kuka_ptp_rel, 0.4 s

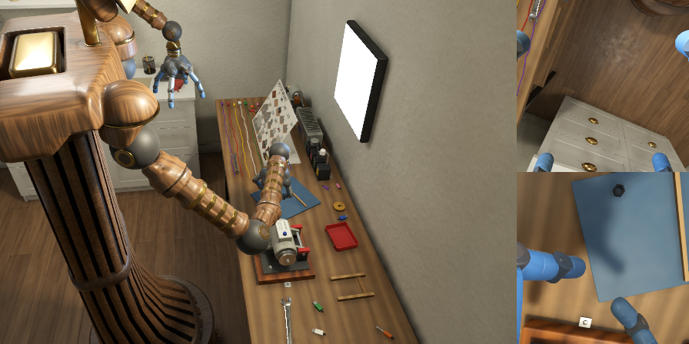R joints 32 44 -87 97 49 -84 104, 606 40 934, 3 23 -97, 73 -67 -13, 45, tips 0 -38 169, 146 0 158, 0 27 163, -146 0 158. L joints 107 124 -111 139 100 -51 83, 329 530 1215, 0 0 -100, -49 -87 0, 195, tips 0 110 179, 110 0 179, 0 -110 179, -110 0 179. Torso joints 534. Base. Camera 72 -1170 2166, 28 71 -64, 94 -34 2

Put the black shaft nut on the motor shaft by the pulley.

R: PTP_REL {A1 -18.35, A2 5.08, A3 2.63, A4 -15.77, A5 1.69, A6 2.30, A7 2.59}
R: GRIP(29.1)
R: SET_thumb({thumb_x 0.0, thumb_y 9.8, thumb_z -3.0})
L: PTP_REL {A1 -0.07, A2 -0.07, A3 -0.19, A4 0.12, A5 -0.32, A6 0.11, A7 0.25}
SET_torso({t1 1.6})
